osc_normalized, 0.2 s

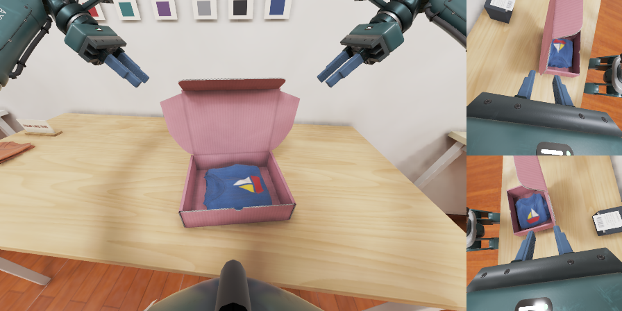R 539 -235 1104, 0 65 -76, 100 1 1, 38. L 545 238 1101, 0 -64 -77, -100 -1 1, 35. Base. Head 0 38. Camera 115 0 1190, 79 0 -62, 0 -100 0

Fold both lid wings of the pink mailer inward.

[0.000, 0.000, 0.000, 0.000, 0.000, 0.000, 0.32, 0.000, 0.000, 0.000, 0.000, 0.000, 0.000, 0.35, 0.043, -0.152, 0.073, 0.000, 0.000]
